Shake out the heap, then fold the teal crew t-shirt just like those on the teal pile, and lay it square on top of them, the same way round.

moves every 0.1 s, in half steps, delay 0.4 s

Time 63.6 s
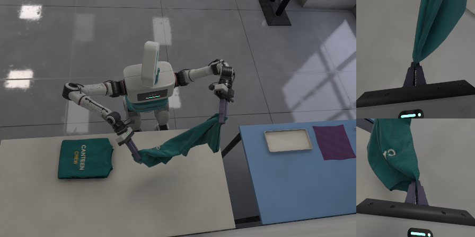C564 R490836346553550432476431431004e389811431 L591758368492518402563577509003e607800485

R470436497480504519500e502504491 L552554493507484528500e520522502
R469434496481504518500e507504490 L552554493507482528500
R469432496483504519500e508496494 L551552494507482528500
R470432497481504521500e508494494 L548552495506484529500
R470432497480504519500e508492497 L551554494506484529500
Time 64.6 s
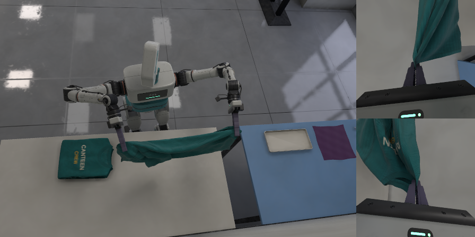C564 R473800344531538413504408461004e392811428 L619787364510530405507595531003e618811489

L499498501
hold
hold
hold
hold
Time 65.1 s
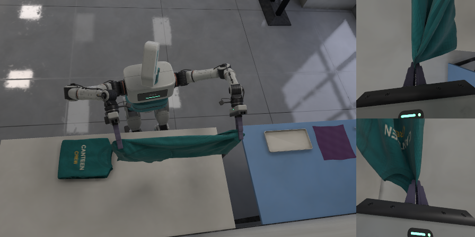C564 R469793344528535410510406467004e392810429 L624793364513534407496594533003e619813489

hold
hold
hold
hold
hold
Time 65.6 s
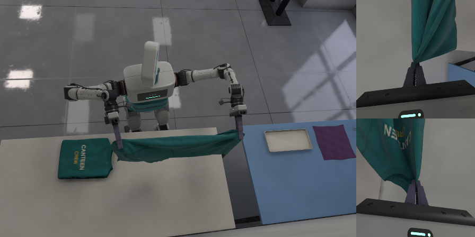C564 R470793344528535410510406467004e392810429 L624793364513534407496594533003e619813489

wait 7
R516476503492496509500 L487526502498508490500
R530454508485492519500 L478554504497518479500
R539444511483490522500 L478566507497520476500
R537444509483490522500 L475564507497522476500
R533446508484490521500 L471562506497522476500
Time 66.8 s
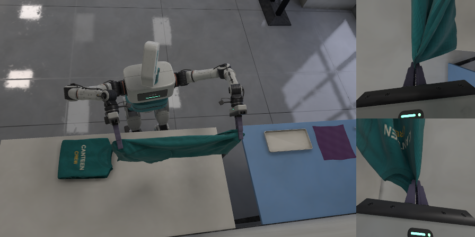C564 R470791344528534410513406469004e393809429 L623795364511533406500594533003e620814490

R533446508483490519500 L473562506497520476500e520540523
R534446509481490521500 L475564507496520475500e517538523
R536444511481490521500e533486490 L473562506496522475500e517538520
R536444511484490521500e536488487 L473564506497522476500e514538518
R534448507484490521500e535484497 L473564506497520476500e512536516
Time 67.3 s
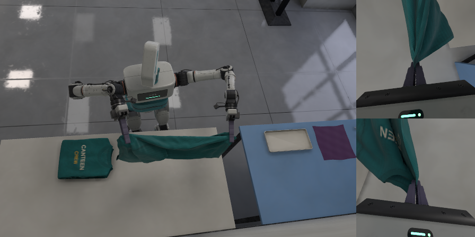C564 R481776347530526408534407485004e402802428 L616813366500528404528592527003e628827497

R536446508481490521500 L472564507496520475500e511536515
R536446511483490519500 L472564507496522475500e509534514
R536448511484490521500 L471562506497522476500e506526511
R536452511484490521500 L466560505497520476500
R533458511483494519500 L460554502492518476500
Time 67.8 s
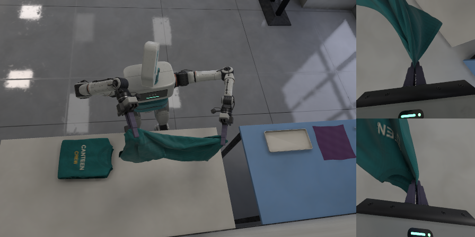C564 R490761349535518408553416503004e412797428 L609830367488526404553583516003e631837502

R532464510483496519500 L456548498489518477500
R533468508484496518500 L452546497489518477500
R533470508484496518500 L450544496489518477500
R532470510484496518500 L447544496488518478500
R532470510484496518500 L447544496486516477500
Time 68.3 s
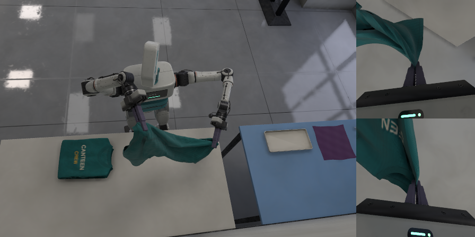C564 R500749352538512408568429519004e422793429 L599846368476524406572569499003e633843503

R534472509484496518500 L446544497486516477500
R534472509484496518500 L446544497489518477500e502514477
R533472511484496518500 L447544496489518477500
R532472510484496518500 L447544496488516478500
R530472508485496516500 L452538497488516478500
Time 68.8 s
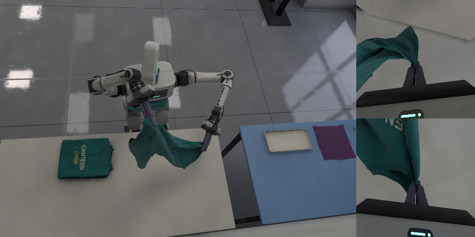C564 R509741355540506409578446531004e431790430 L584858367466519408584550479003e633845500

R526476507485496516500 L462536501488516478529
R517480505488498516500 L473526503489512482500
R509484502492500512500 L485514505491508489540
R504488504493500510500 L495506509493504493540
R500490503493500510500 L503502511493504493540
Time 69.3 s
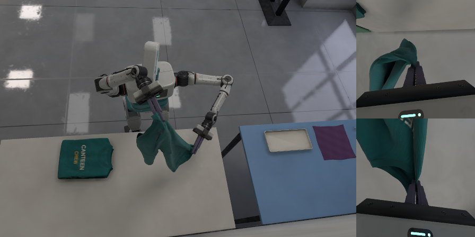C564 R518734357543500410584464540004e439788432 L572869366455518412588527461003e633849493

R500492500493500510500 L507500517494504492540
R500494500495500512500 L510500525492506490540
R500496500495500512500e502496507 L516506539491508492528e501480538
R501496501495500509500 L521506551491510495500e500494551
R500496503496500507500 L520508556493512496500e500512554
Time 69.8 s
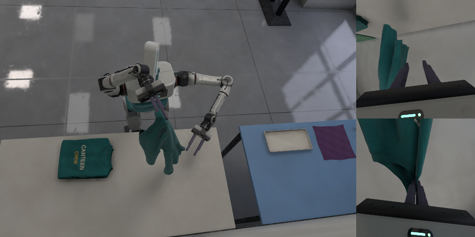C564 R519731357543499410588476542004e443788433 L570871369452515413587516454068e633849495

R499500501496500507500 L517508553494510495500e499532558
R500500500496500507500 L517512550494508495500e497550557
R499500499496500507500 L518510554493510493500
R500500500496500507500 L525512565493512493500e487576572
R500498500496500507500 L524514560494510495500e483556560
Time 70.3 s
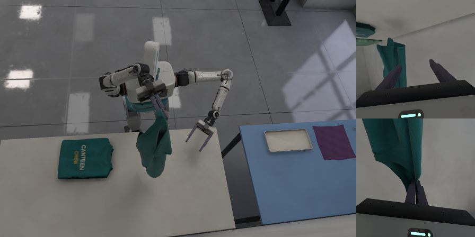C564 R519730358543499410589485543004e443787434 L575873382445511417584507446096e633850508

L514510532
R500500500 L502502507
hold
hold
hold
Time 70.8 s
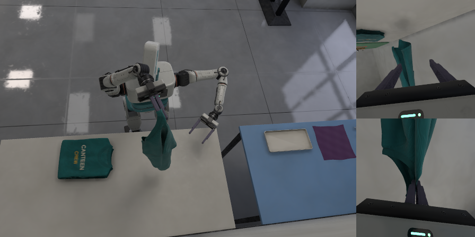C564 R519730358543500410590492543004e444787434 L581876396440509421580501439096e630864524

R502594491520500510500
R505690483541500518500e437520462
R499652483533500514500e457516473
R499492499504500501500e510496504
R502368515478500491500e552482528
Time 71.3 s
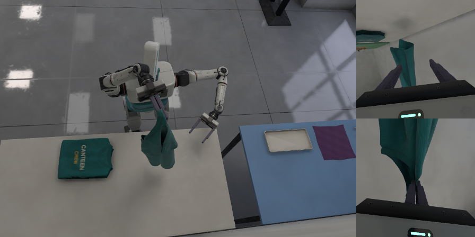C564 R520738357543506410590492543004e441788432 L580876396439509421579501439096e630864524

R502332518467500486500e570480539
R499430504484500494500
R498568493510500507500
R499650486526500513500
R499648489529500513500e449518470
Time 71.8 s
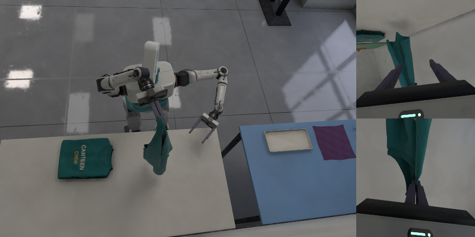C564 R520734357543506410590491543004e445787434 L580876396439509421579501439096e630864524

R503528500507500504500e494500500
R502396510481500494500e540484525
R501334517468500488500e567480536
R498382511475500489500
R501514499500500500500
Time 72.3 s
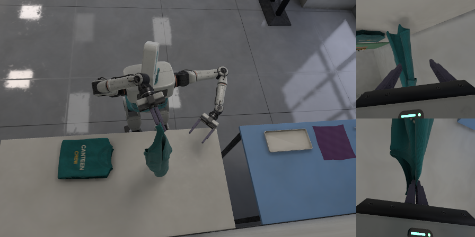C564 R519755354542520412591491541004e435790429 L580876395439509421579501439096e630864523

R502624489522500512500e442514472
R499668486532500515500e439520466
R498582496517500508500
R500440506490500496500
R501350514472500489500
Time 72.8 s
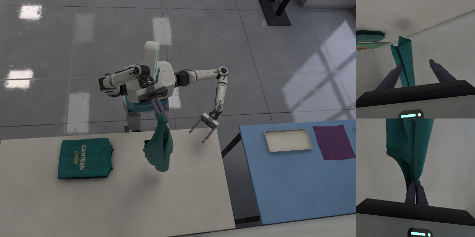C564 R520746356543513411590491542004e439789431 L580876396439509421579501439096e630864524

R499336516467500486500
R498392509477500490500
R499458501488502495500
hold
hold
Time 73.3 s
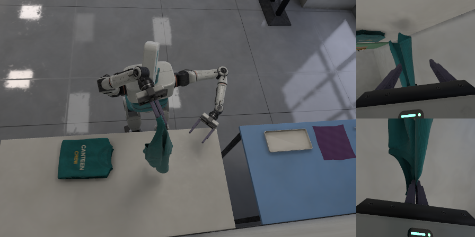C564 R519733357543505410590491543004e446788434 L580876396439509421579501439096e630864524

hold
hold
hold
hold
hold
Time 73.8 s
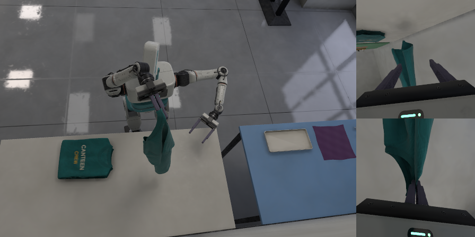C564 R519728357543500410590491543004e448787435 L580876396439509421579501439096e630864523

hold
hold
hold
hold
hold
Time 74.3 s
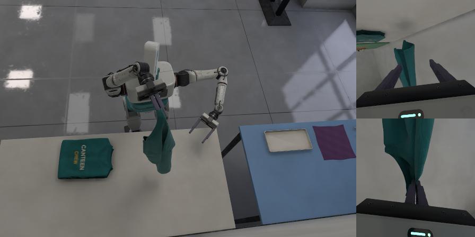C564 R519728357543500410590491543004e448787435 L580876396439509421579501439096e630864523

hold
hold
hold
hold
hold
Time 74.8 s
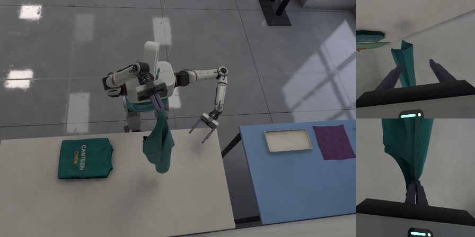C564 R519728357543500410590491543004e448787435 L580876396439509421579501439096e630864523

hold
hold
hold
hold
hold
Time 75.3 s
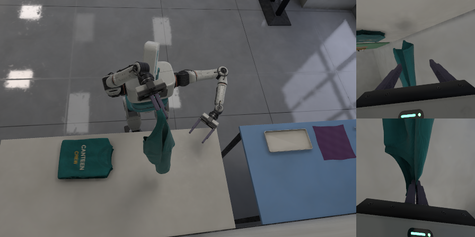C564 R519728357543500410590491543004e448787435 L580876396439509421579501439096e630864523

hold
hold
hold
hold
hold
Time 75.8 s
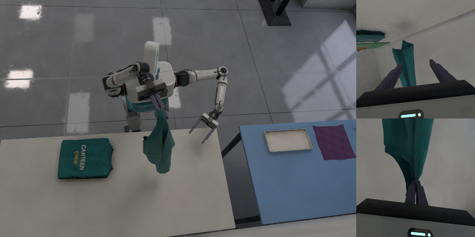C564 R519728357543500410590491543004e448787435 L580876396439509421579501439096e630864523

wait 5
L464508495500506497492
L430518488501512496483
L419522486504514496500
Re499500499 L420522487503514497475e512462436
Re493496505 L420522487503514497500e509476433
L417522487504514498486
L417518487503514497500
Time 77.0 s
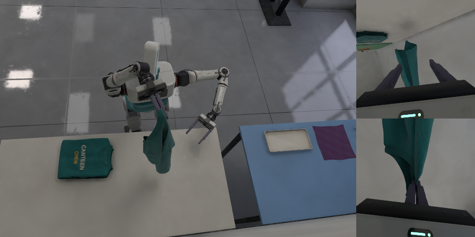C564 R519728357543500410590491542004e448787435 L570878394435511425576499435096e632857515

L419520489503512497492
L420520487503512497500
L426518490503512497500
L454512494503508497500
hold
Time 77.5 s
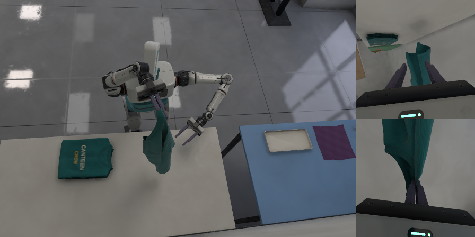C564 R519728357543500410590491542004e447787435 L548884390426515435566499425055e634853495

hold
hold
L500500500
hold
hold
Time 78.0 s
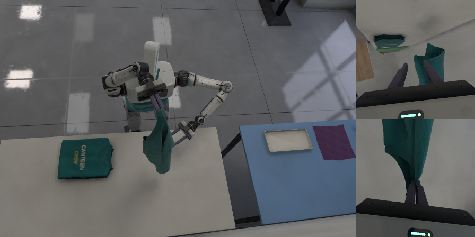C564 R519728357543500410590491543004e447787435 L535887388422518440561500421055e632854486

hold
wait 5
R500496500497500500500 L500500500499500501507
R501480501490498496500 L501500501495498506500
R501464501483498492500 L504502501489494512514
R500458500480500493500 L506504503488492513500
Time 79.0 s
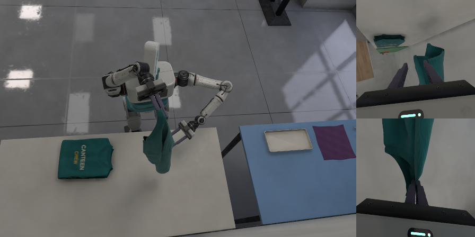C564 R519728357543500410590491543004e447787435 L535887388422518440561500421055e632854486

R500456500478500491500 L507504504488492513517
R499456501478500488500 L507502504487494515500
R499456501480500490500 L506502503487494515507
R501456501478500491500 L507504501488492513500
R501456501478500491500 L509504502488492513507
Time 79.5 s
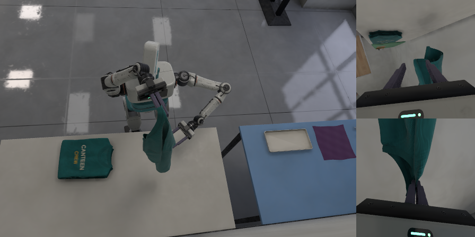C564 R519719357543485411589492544004e445787435 L536888389424505435565499424076e633867490

R499458501478500491500 L507504504488494513500
R499460501478500491500 L506504503488494513500
R499476501487500494500
R500492500 L500500500499498504500
hold
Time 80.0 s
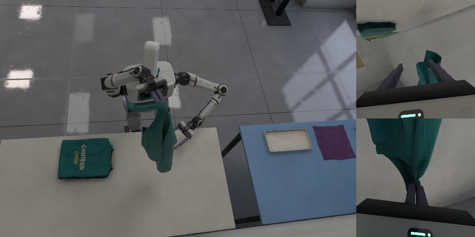C564 R519707357540464416588492546004e446788433 L538888390429487431569499428090e630879495

hold
R500500500499500501500
hold
hold
hold
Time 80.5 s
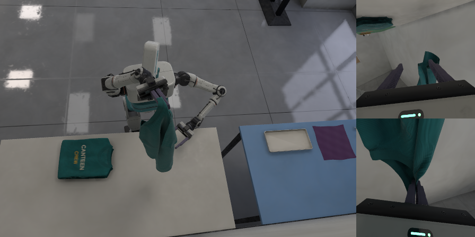C564 R519704358539458418588492546004e446788433 L539889390431482430571500430090e629882495

hold
hold
hold
hold
hold
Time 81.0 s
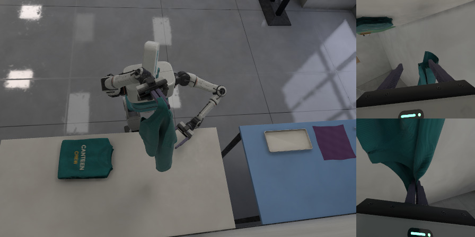C564 R519704358539458418588493546004e446788433 L539889390431482430571500429090e629882495

hold
hold
hold
hold
hold
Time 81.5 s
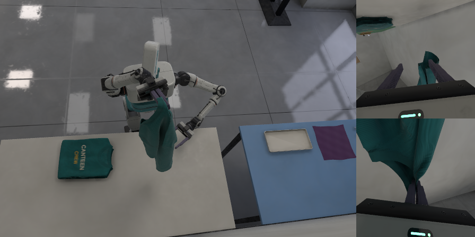C564 R519704358539458418588493546004e446788433 L539889390431482430571500429090e629882495

hold
hold
hold
L489480488503502497491
L480460474505504494482
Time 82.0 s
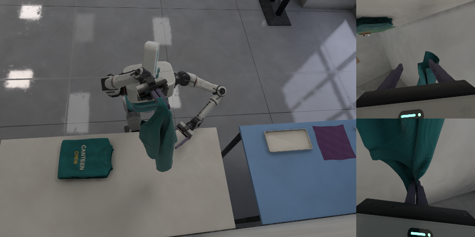C564 R519704358539458418588493546004e446788433 L539889390431482430571500429090e629882495

L476452470507504493500
L476452470507504493472
L476452470505504494500
L477454469507504493484
L476454470507504493500
L476454470507504493491
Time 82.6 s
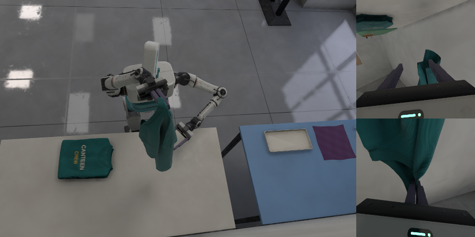C564 R519704358539458418588493546004e446788433 L534879384428489432569500427069e630879488

L476454470507504493500
L477456469505502494500
L470472468503502497500
L461490465
L458498463
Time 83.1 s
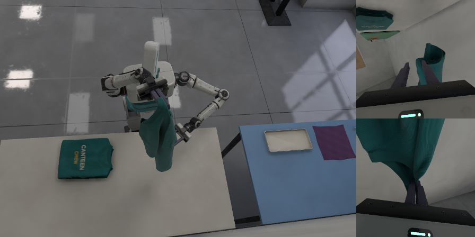C564 R519704358539458418588493546004e446788433 L527866375425498434566500425044e629864474

L457500464
L459500465
L461500468
L476500479
L493500493
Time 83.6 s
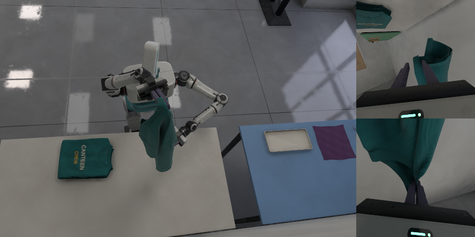C564 R519704358539458418588493546004e446788433 L516863365424500435565500424044e623864460

hold
L501498501500500500478
hold
L500500500
hold
